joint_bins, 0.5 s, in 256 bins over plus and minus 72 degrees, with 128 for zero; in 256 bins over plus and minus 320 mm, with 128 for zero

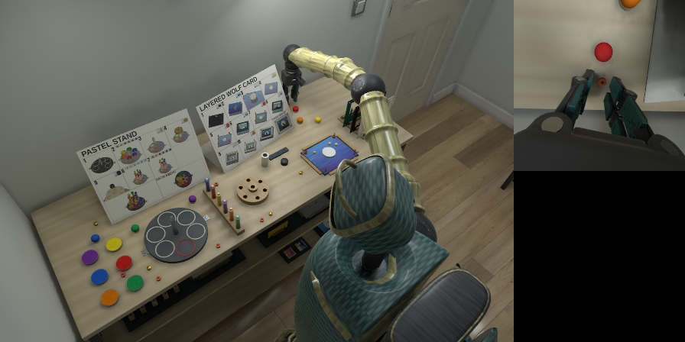R joints 112 33 27 46 -39 -73 11, 950 -569 48, -2 0 -100, 31 95 0, 29. Torso joints 541. Base. Camera -134 490 1257, 51 -40 -76, -62 -79 0

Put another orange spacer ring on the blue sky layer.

127 128 128 127 128 128 128 67 128 128 128 128
